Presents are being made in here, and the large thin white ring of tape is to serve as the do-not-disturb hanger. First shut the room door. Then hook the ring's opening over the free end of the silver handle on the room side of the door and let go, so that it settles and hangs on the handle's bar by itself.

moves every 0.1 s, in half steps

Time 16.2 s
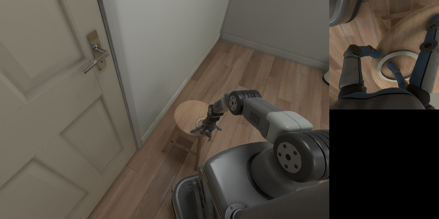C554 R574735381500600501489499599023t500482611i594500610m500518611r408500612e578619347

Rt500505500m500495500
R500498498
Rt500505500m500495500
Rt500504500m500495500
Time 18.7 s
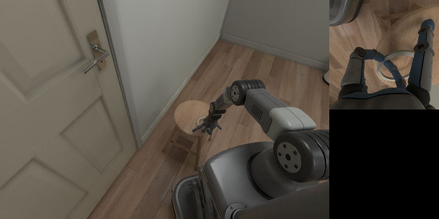C554 R574728380499600501489499599003t500492610i585500618m500508611r415500618e577608351

R501476494
hold
hold
hold
R499478508
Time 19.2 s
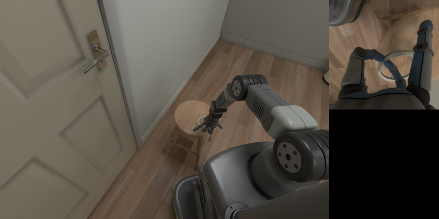C554 R574725379499600501489499599003t500492610i584500618m500508611r415500618e577605352

R496454517
R486430520
R478414518
R465404514
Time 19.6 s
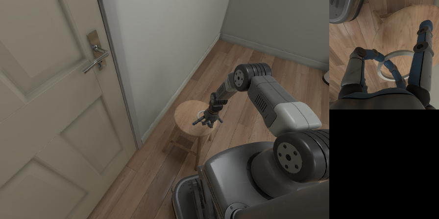C554 R571711384499600501489498599003t500492610i584500618m500508611r415500618e575592353

R454400505
R447402496498500500500
R443406490500500500500
R438414484506494495500
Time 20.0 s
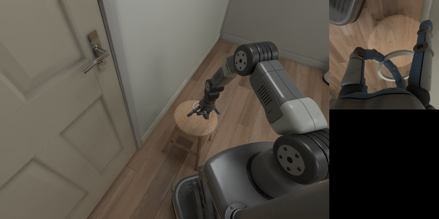C554 R560690384500600502489498599003t500492610i584500618m500508611r415500618e568573351

R433418477511488489500
R431422473516484484500
R428424469522480482500
R426426468524478481500
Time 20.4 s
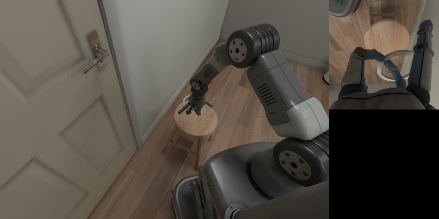C554 R545673378510598514476488596003t500492610i584500618m500508611r415500618e555558340

R424428466524478481500
R424432462522480482500
R421432460522480482500
R421434460522480482500
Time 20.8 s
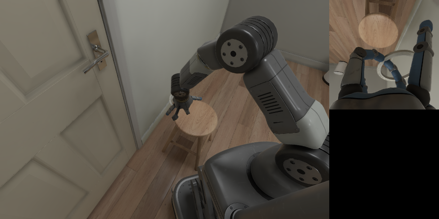C554 R528658371520592534458477588003t500492610i584500618m500508611r415500618e544549325

R421436458522480482500
R421438456522480482500
R419438456522480482500
R419438458522480482500
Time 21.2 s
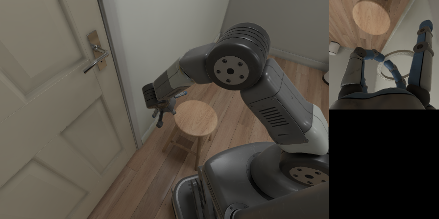C554 R510645363525581553442469575003t500492610i584500618m500508611r415500618e535547311

R421440458522478482500
R421442458522478482500
R421442458522478482500
R423444460522478482500
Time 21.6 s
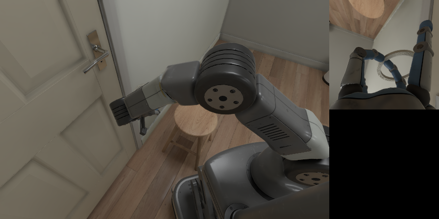C554 R492632354526567570426468559003t500492610i584500618m500508611r415500618e529550301

R424446462524478481500
R426446466524478481500
R430448469524478481500
R435450473524478481500
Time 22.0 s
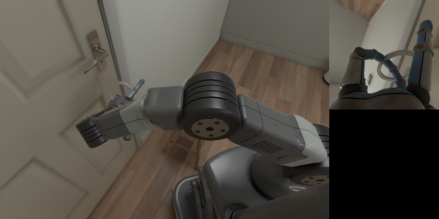C554 R475620347521550584413471539003t500492610i584500618m500508611r415500618e522558292

R439452474524478479500
R444454480524478479500
R448456485524478481500
R453458491524478481500
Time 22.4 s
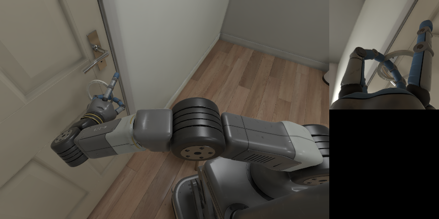C554 R461610343513531594404480520003t500492610i584500618m500508611r415500618e518567287

R457458496524478481500
R466460502524478481500
R473464507522478484500
R479470510521480486500
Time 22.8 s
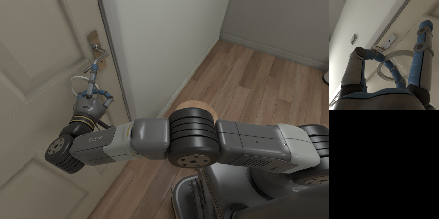C554 R452601343500513599400492501003t500492610i584500618m500508611r415500618e517571286

R487476511517486488500
R495482511511490491500
R499488508507492493500
hold
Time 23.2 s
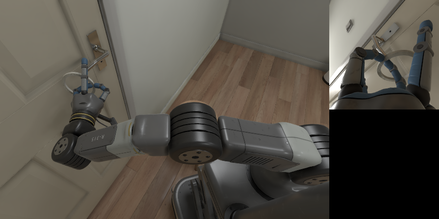C554 R450598346492504600400500492003t500492610i584500618m500508611r415500618e518568287

R502496500502498500500
hold
hold
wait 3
R506496499
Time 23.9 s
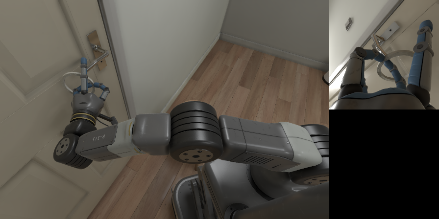C554 R449597346491504600400500491003t500492610i584500618m500508611r415500618e518568287

hold
hold
R502498500
hold
